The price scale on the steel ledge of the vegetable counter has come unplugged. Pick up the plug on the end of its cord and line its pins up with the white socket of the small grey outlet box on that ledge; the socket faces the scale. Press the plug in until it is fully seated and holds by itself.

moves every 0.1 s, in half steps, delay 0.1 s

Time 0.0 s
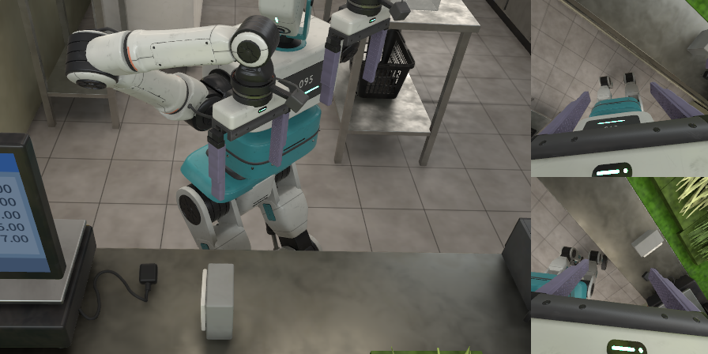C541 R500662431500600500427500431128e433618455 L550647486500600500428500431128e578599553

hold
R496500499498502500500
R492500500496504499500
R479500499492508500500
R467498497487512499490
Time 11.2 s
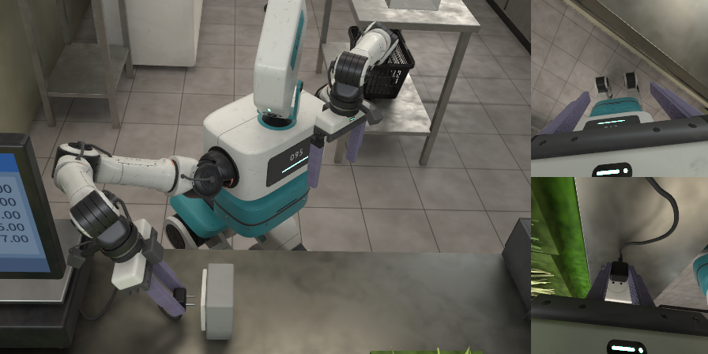C541 R471719405547588502497500600035e411688467 L550702486500600500428500431128e578654553

R506498501498500502500
R511496502499500504500
R513496503
R511498502
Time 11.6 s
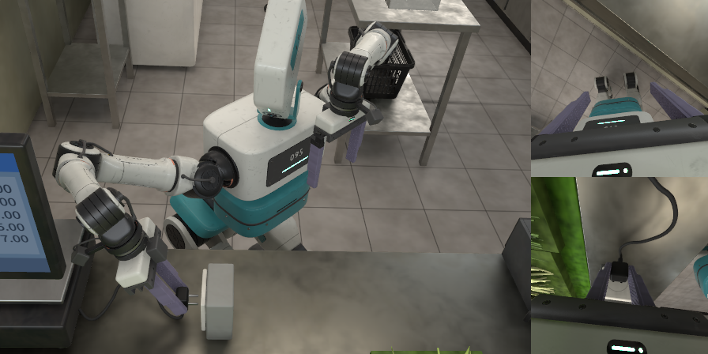C541 R472718405545589501497500600035e412687467 L550702486500600500428500431128e578654553

R510500500
R510500500
R513500501
R515500501
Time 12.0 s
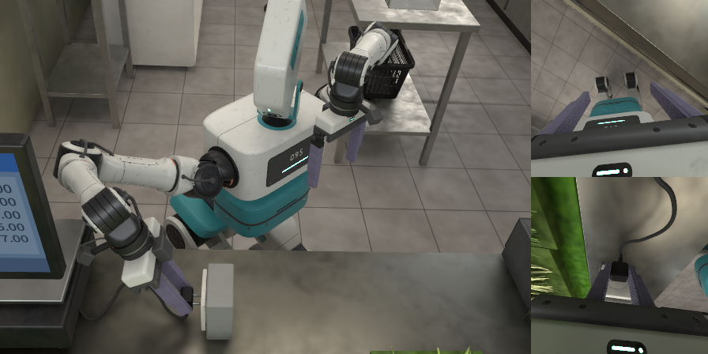C541 R474718405545589501497500600035e412687466 L550702486500600500428500431128e578654553

R511500502
hold
hold
R515502501
R523504503e506492499
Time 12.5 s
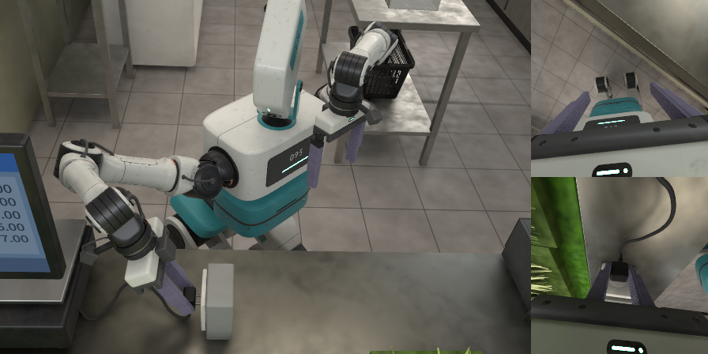C541 R475718405545590501498500600035e413686466 L550702486500600500428500431128e578654553

R527504502
R529506502
R533508503
R535510502
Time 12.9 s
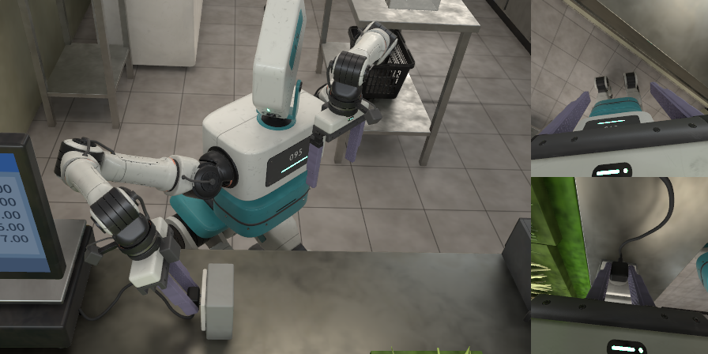C541 R477718405545590501498500600035e414685466 L549702486500600500428500431128e578654553

R533510503
hold
R525508501
R516504500498498500500
